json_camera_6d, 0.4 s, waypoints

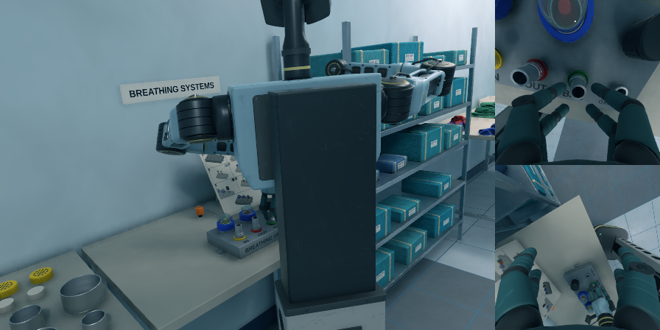R 325 -114 1233, 9 96 25, 25 22 -94, 112, tips 19 -66 131, 19 66 131, -19 66 131, -19 -66 131. L 93 162 1131, 9 96 25, 56 -26 79, 34, tips 18 27 130, 19 -24 131, -19 -20 131, -19 21 131. Base. Camera 525, -9 -96 -25
{"right": {"position": [0.325, -0.114, 1.233], "rotation": [0.964, -0.146, 0.220, 0.249, 0.224, -0.942], "gripper": 0.112, "thumb": [0.019, -0.066, 0.131], "index": [0.019, 0.066, 0.131], "middle": [-0.019, 0.066, 0.131], "ring": [-0.019, -0.066, 0.131]}, "left": {"position": [0.093, 0.162, 1.131], "rotation": [-0.827, -0.072, 0.557, 0.555, -0.260, 0.790], "gripper": 0.034, "thumb": [0.018, 0.027, 0.130], "index": [0.019, -0.024, 0.131], "middle": [-0.019, -0.020, 0.131], "ring": [-0.019, 0.021, 0.131]}, "base": [0.000, 0.000, 0.000]}

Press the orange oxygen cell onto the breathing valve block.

{"right": {"position": [0.326, -0.114, 1.233], "rotation": [0.964, -0.147, 0.220, 0.249, 0.224, -0.942], "gripper": 0.112, "thumb": [0.019, -0.066, 0.131], "index": [0.019, 0.066, 0.131], "middle": [-0.019, 0.066, 0.131], "ring": [-0.019, -0.066, 0.131]}, "left": {"position": [0.066, 0.130, 1.122], "rotation": [-0.850, -0.048, 0.525, 0.518, -0.258, 0.815], "gripper": 0.044, "thumb": [0.018, 0.030, 0.131], "index": [0.019, -0.030, 0.131], "middle": [-0.019, -0.030, 0.131], "ring": [-0.019, 0.030, 0.131]}, "base": [0.000, 0.000, 0.000]}
